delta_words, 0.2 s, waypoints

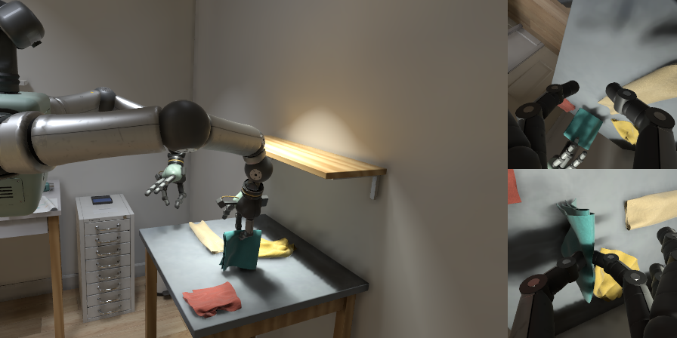R -12 428 1020, -17 93 33, -40 -37 84, 0, tips 0 -15 145, 23 77 145, 0 3 147, -23 78 145. L -274 441 1285, 6 82 -57, 58 44 69, 30, tips 0 25 145, 23 -102 129, 0 -23 146, -23 -103 129. Base. Camera 560, 2 22 98, 100 -7 0

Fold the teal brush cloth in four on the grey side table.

R right 1 down 1 tipaway 2 tipleft 1 close 1t500525487i500501500m500463472r500500500 L right 0 close 1t500500500i500500500m500500500r500500500 B500500500
